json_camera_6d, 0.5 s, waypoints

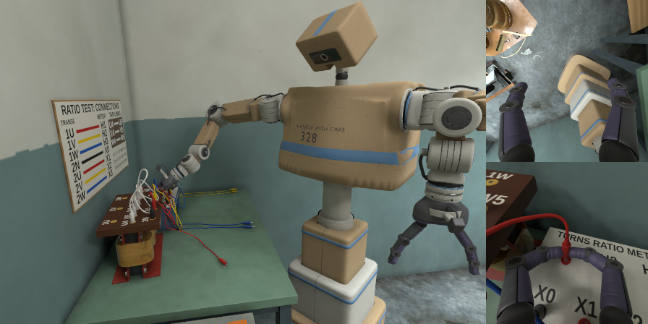R -409 155 1122, -76 62 -16, -37 -22 90, 7, tips 0 -13 130, 0 10 131. L 400 213 563, 3 97 24, -96 -4 28, 126, tips 0 75 146, 0 -74 147. Base. Camera 531, -3 -97 -23
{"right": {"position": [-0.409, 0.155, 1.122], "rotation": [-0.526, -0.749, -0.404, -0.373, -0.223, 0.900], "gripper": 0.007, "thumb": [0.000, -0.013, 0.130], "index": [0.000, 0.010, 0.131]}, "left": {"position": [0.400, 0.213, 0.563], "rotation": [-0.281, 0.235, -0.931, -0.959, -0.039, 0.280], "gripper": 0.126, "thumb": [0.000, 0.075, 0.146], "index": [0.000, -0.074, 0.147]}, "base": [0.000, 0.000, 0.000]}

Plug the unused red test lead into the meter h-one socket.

{"right": {"position": [-0.410, 0.158, 1.121], "rotation": [-0.523, -0.751, -0.404, -0.373, -0.225, 0.900], "gripper": 0.000, "thumb": [0.000, 0.000, 0.122], "index": [0.000, -0.010, 0.117]}, "left": {"position": [0.400, 0.213, 0.563], "rotation": [-0.281, 0.234, -0.931, -0.959, -0.039, 0.280], "gripper": 0.126, "thumb": [0.000, 0.075, 0.146], "index": [0.000, -0.074, 0.147]}, "base": [0.000, 0.000, 0.000]}
